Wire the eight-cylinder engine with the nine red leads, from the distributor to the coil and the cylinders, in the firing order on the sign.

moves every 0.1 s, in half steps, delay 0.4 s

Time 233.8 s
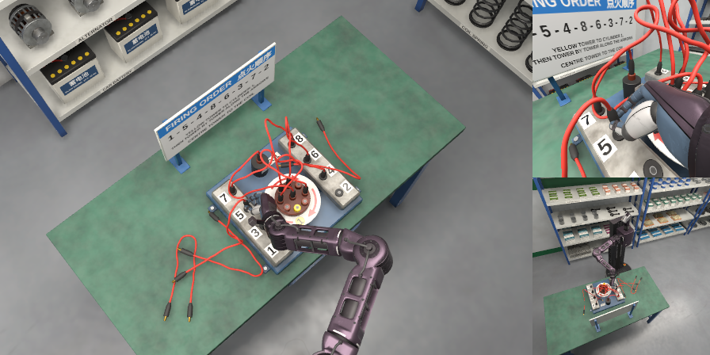C568 R495907392434572522532500595002t514529604i513549604m506538552r491536547l482535543e574851337

hold
hold
hold
hold
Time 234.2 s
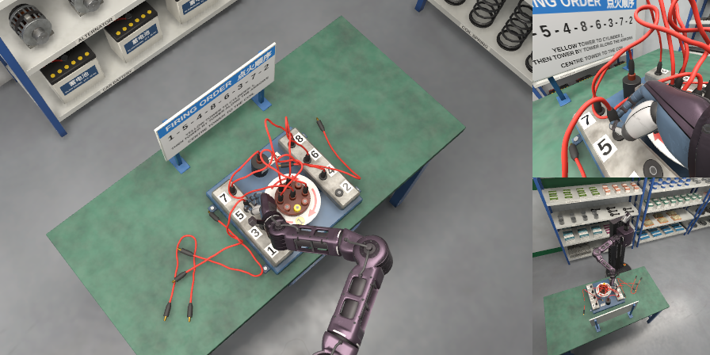C568 R495907392434572522532500595002t514529604i513549604m506538552r491536547l482535543e574851337

Rt503526488
hold
hold
hold
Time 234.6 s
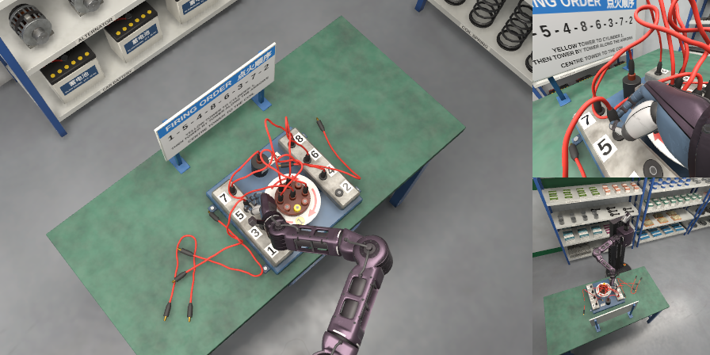C568 R495907392434572522532500595002t514529604i513549604m506538552r491536547l482535543e574851337

hold
hold
hold
hold
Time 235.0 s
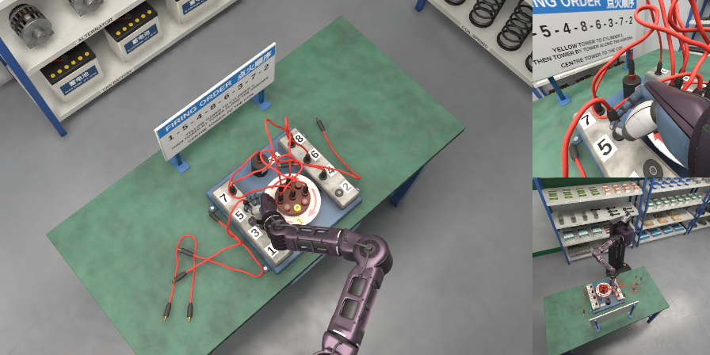C568 R495907392434572522532500595002t513529604i513549604m506538552r491536547l482535543e574851337

hold
hold
hold
hold
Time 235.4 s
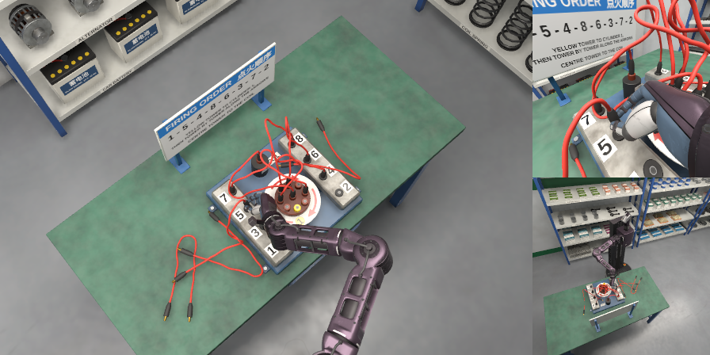C568 R495907392434572522532500595002t513529604i513549604m506538552r491536547l482535543e574851337

hold
hold
hold
hold
